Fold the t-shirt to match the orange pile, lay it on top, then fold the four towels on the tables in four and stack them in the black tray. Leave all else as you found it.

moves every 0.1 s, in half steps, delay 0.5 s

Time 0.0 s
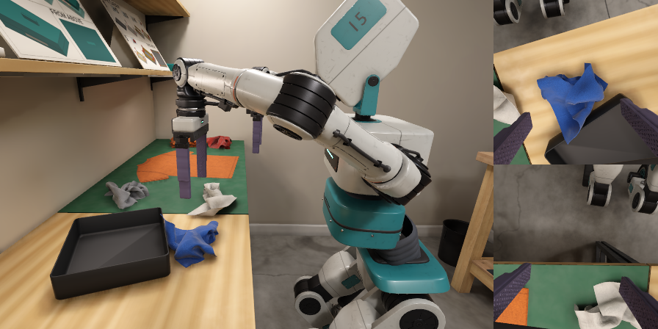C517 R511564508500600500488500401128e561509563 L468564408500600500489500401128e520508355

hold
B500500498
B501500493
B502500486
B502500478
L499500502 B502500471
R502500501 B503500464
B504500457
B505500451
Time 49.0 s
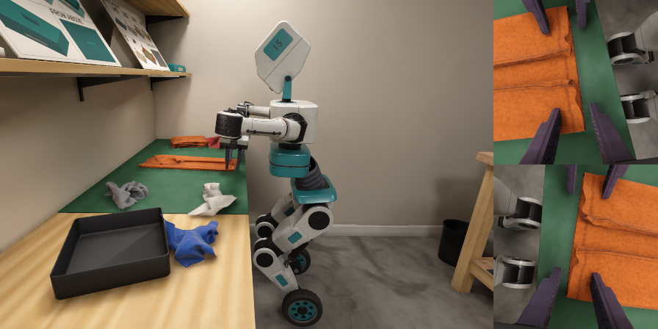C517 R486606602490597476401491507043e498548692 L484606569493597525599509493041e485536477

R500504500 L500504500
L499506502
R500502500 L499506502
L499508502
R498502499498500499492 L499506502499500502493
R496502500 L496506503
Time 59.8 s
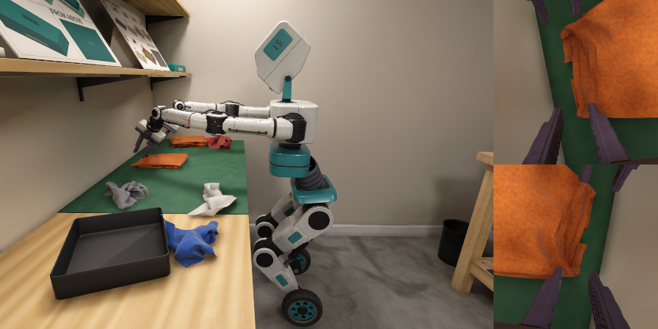C517 R373591613446582481418443491038e479544650 L370591574447580528583556494036e471543520

R588480547516482488500 L586484457498498487500
R586484546516482488500 L582486459498498487500
R584488547515482490500 L577490461498500487500
R579496544516480488500 L571494464498500487500
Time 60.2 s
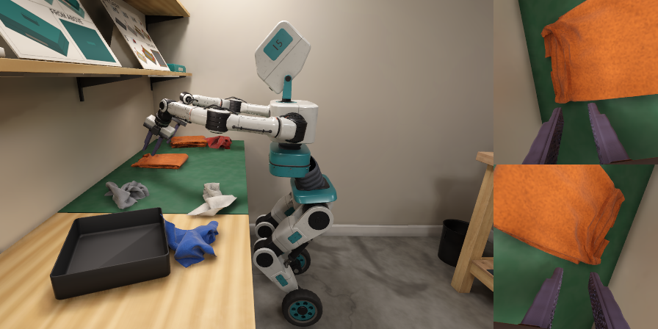C517 R388584621453587484417450474042e483540666 L386586566453585525586550494036e474537502

R574500544514478487503 L564498467495500488500
R573502546511474488500 L561500470495502488500
R575504551510472487500 L558500470496502486500
R577506555511472485500 L556500469496500486500
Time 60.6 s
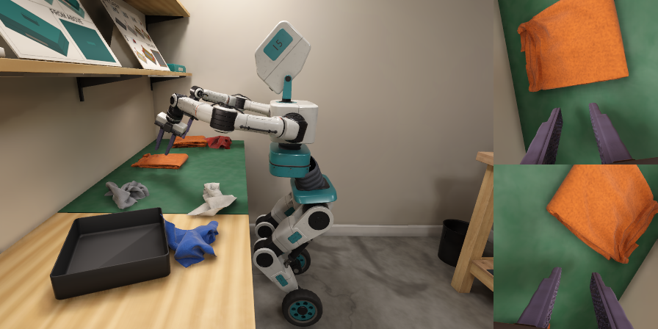C517 R407580631461591490418460458043e490537681 L404583556460588524590543494039e480533486

R579508556511472485500 L556500469495500488500
R579510556510474487500 L556500469497502489500
R577512555510474487500 L555500471497502489500e524494474
R575514554510472487500 L555502471495500488500e522494478
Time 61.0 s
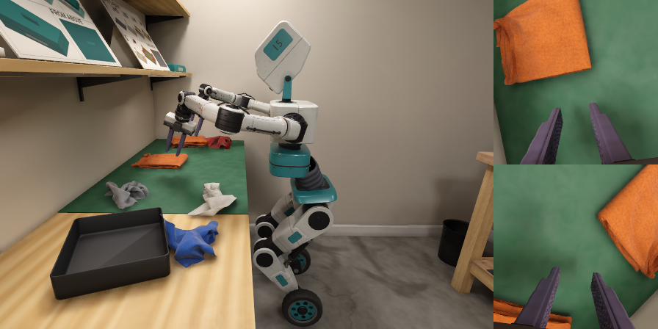C517 R421580640468595493424470443046e498536691 L417582550466592521593536493039e486532477

R572516552510472487503 L555502471495500488500e521498479
R566516546511472485500 L552502472496500486500e521502479
R561516539511472485500 L552500472496500486500e521502479
R553516532510474487500 L552500472495502488500e522498480
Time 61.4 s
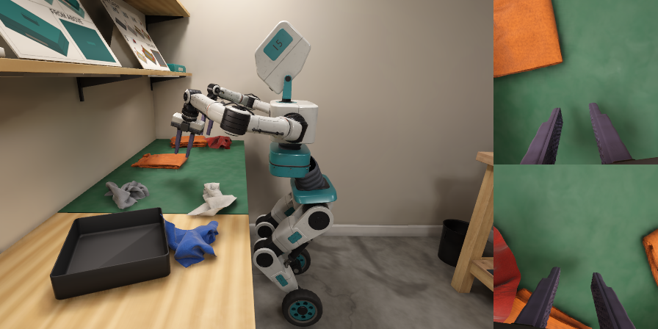C517 R440582653480598495437483424046e508537701 L430582542475595519596527491039e491532471

R547516526506476490500 L552502472497502489500
R541518521502476492500 L550504473497500489500
R537520516501478494500 L549502475495500488500
R533524514500480496500 L549502475495500488500
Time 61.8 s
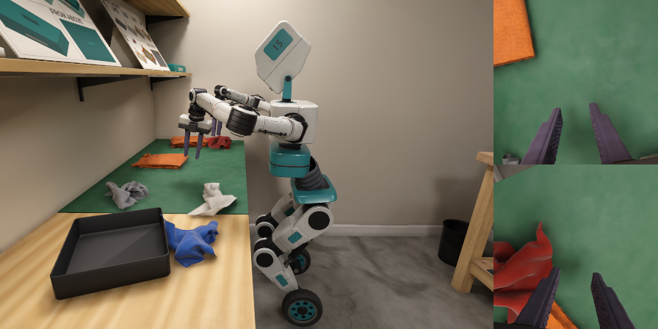C517 R456585664490599499454494412049e519539708 L442583536483597516598518490039e496531466

R531526510500480496500 L549502475495502488500
R526528507498480495500 L549502475495502488500
R520526505498482495500 L540502477497500489500
R511516501499490497500 L523502488
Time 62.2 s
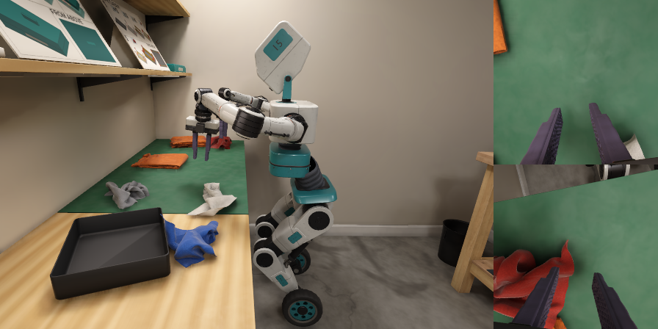C517 R466589669496600501471500404049e525541712 L453583530491599514599510489039e501532461

L506502497
hold
hold
R500512500
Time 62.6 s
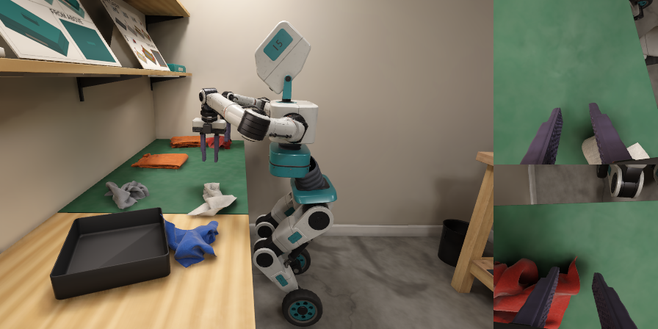C517 R472595672500600500486500401049e531543714 L464583524499599510599502488039e506533457

R502526501500500500497
R502538501e510502503
R502542501
R502538501
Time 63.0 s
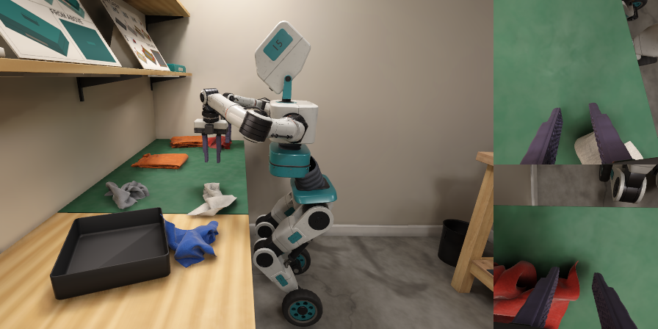C517 R473596672500600500489500401049e532544715 L466583523501599510599500489039e507533456

R502532501
R501518498
hold
hold
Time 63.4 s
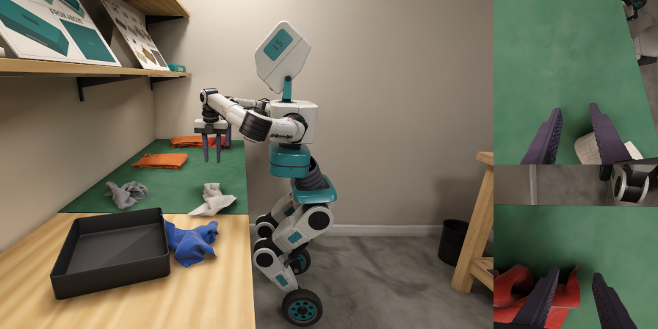C517 R473602672500600500489500401049e533544715 L466583523501599510599500489039e507533456

R499500502499502502484
hold
R500500500500500500500
hold
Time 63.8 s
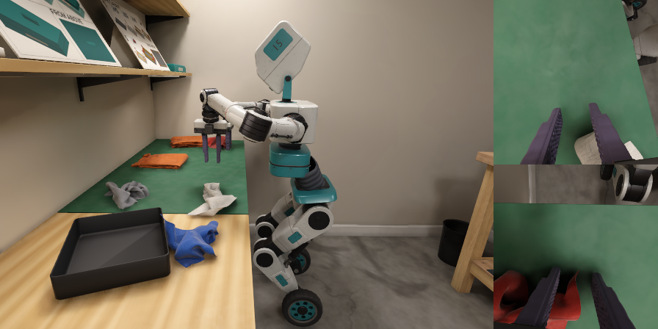C517 R473608672500600500489500401046e534546715 L466584523501599510599500489039e507533456

hold
R500498500500500500486
hold
hold
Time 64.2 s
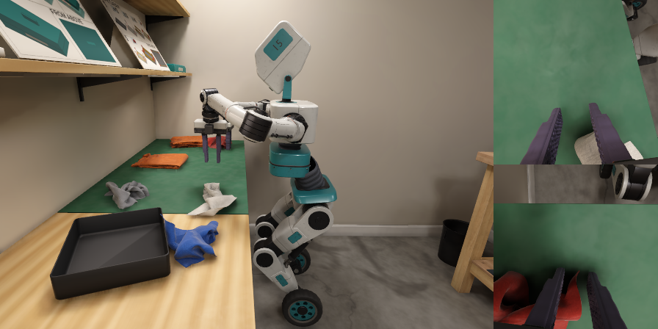C517 R473608672500600500488500401033e535546716 L466583523501599510599500489039e507533456

R500500500500500500492
R500500500500500500492
R500500500500500500495
hold
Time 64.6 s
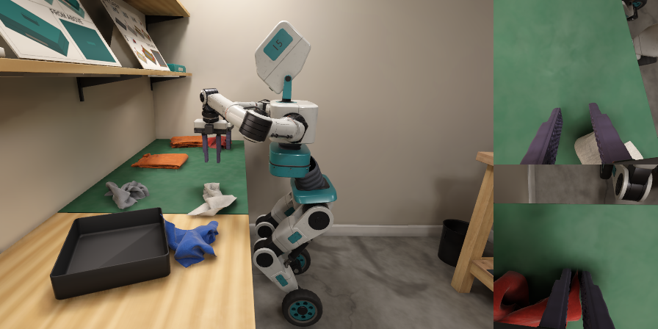C517 R473608672500600500488500401016e534546715 L466583523501599510599500489039e507533456

hold
hold
hold
hold
hold
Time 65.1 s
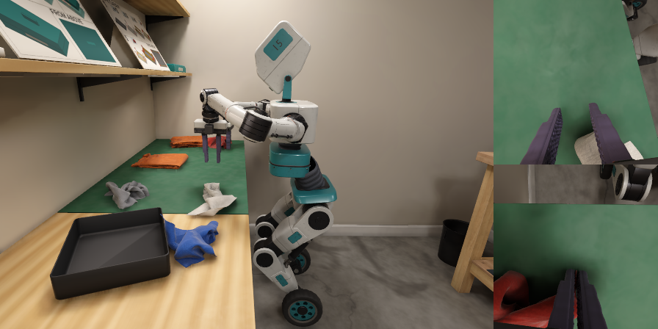C517 R473608672500600500488500401005e534546715 L466583523501599510599500489039e507533456

hold
R502494492500508500500
R504486484500516500500
R506480478500520500500
R507478474500522500500
R509476471500526500500
R510474466498528499500
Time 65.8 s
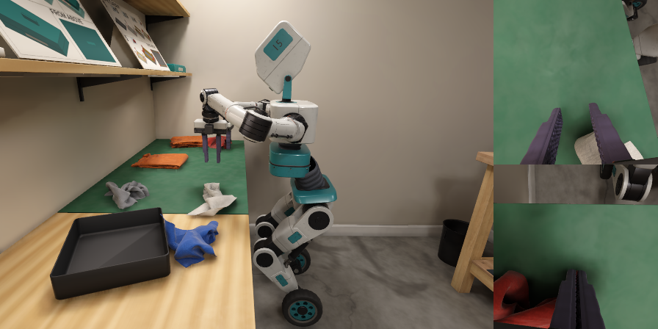C517 R473608672500600500488500401002e534546715 L466583523501599510599500489039e507533456

R507474463498530499500
R506478460501532498500
R507482456501534498500
R504484452498536499500
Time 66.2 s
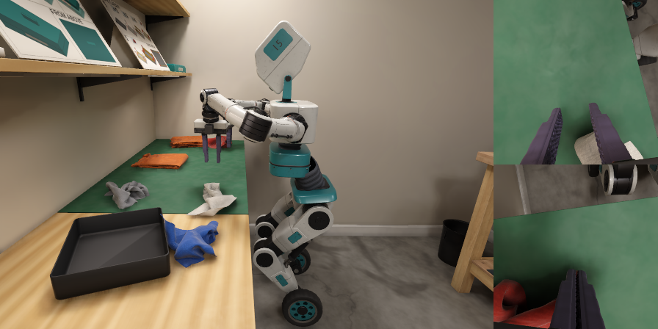C517 R475603666499600500472500404002e532545715 L466583523501599510599500489039e507533456

R502490448497536501500
R499496444500534500500e458484477
R496500438500532500500
R494502433500532500500
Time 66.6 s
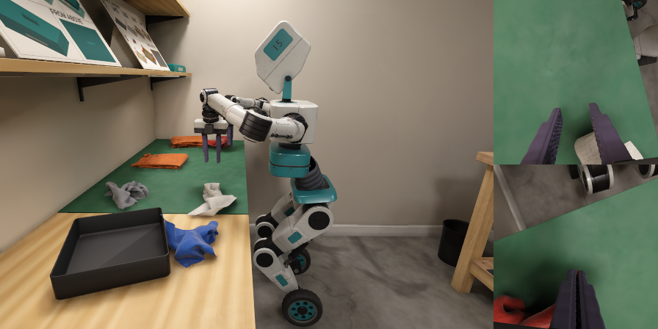C517 R476598658500600501450501413002e527543713 L466583523501599510599500489039e507533456

R495502431498532499500
R495502426497532501500
R495502424499532502500
R493504423500532500500
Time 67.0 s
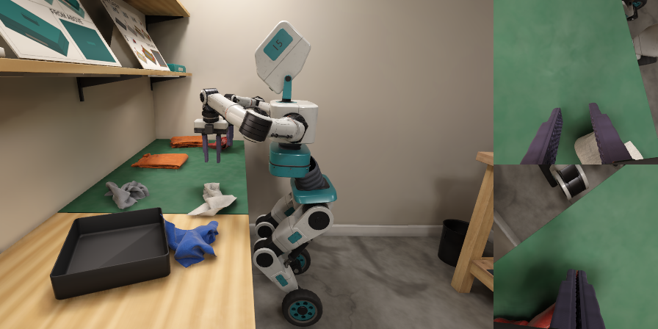C517 R477596646500600501430501429002e519541709 L466583523501599510599500489039e507533456

R492504424498532499500
R493504427497530501500
R492504432499526502500e461488446
R492504436500522500500
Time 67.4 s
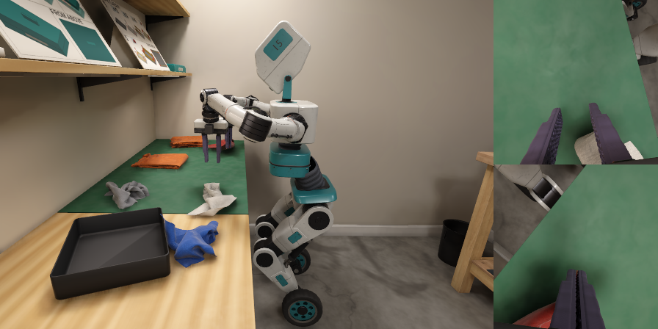C517 R475596631500600500415500448002e507539700 L466583523501599510599500489039e507533456

R493506439500518500500
R493512443499512502500
R491516447499508502500
R492518449497508501500
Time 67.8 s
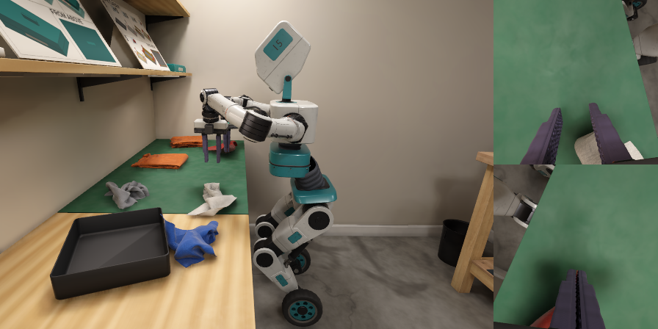C517 R474597614500600500405500469002e495537688 L466583523501599510599500489039e507533456

R492520452498508499500
R492520457500508500500
R493518459499506502500
R494518465499506502500
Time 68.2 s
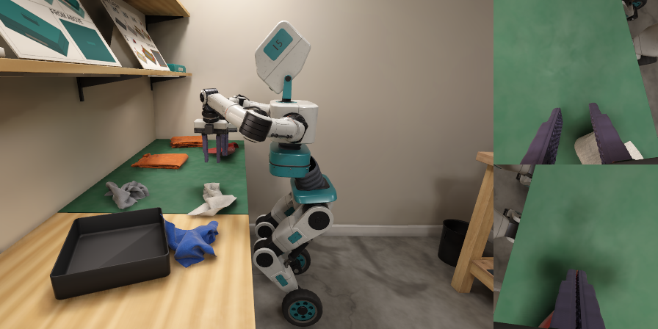C517 R472599601500600501402500480002e488536676 L466583523501599510599500489039e507533456

R494516469500506500500
R494514474500504500500
R497508485499502502500
hold
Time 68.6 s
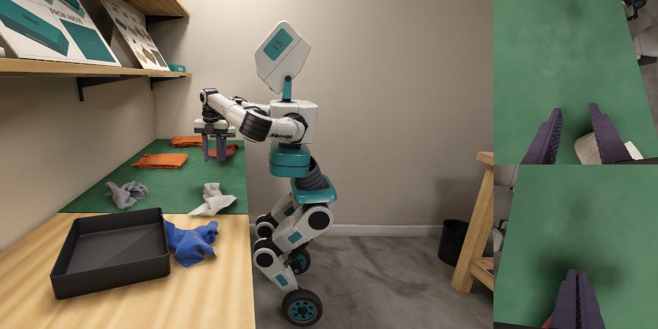C517 R470603592501600500401501485002e484538666 L466583523501599510599500489039e507533456

hold
hold
hold
R499500502501500498518
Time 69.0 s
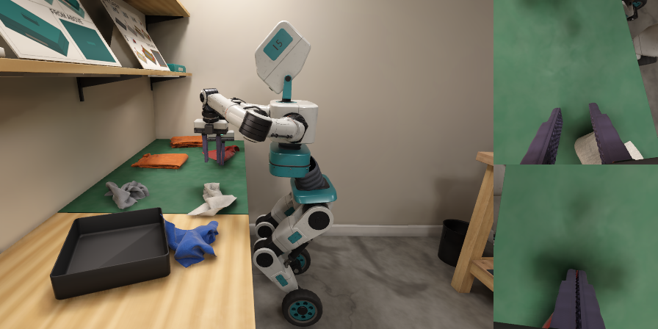C517 R469607585500600500401500489002e481540659 L466584523501599510599500489039e507533456

hold
hold
hold
hold
hold
